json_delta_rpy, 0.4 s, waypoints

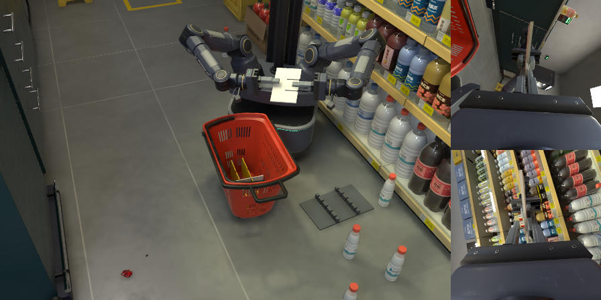R 545 66 700, -1 100 8, -25 8 -97, 25. L 545 139 704, 2 -100 -8, 25 -7 96, 3. Base. Camera 2052 240 1664, -73 -19 -66, -25 97 0

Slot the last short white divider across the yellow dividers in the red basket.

{"right": {"position": {"x": 0.1, "y": -0.3, "z": 0.0}, "grip": 0.01}, "left": {"position": {"x": 0.0, "y": -0.1, "z": 0.1}, "grip": 0.00}, "base": {"forward": 0.1, "left": 0.2, "turn_left": 0.0}}
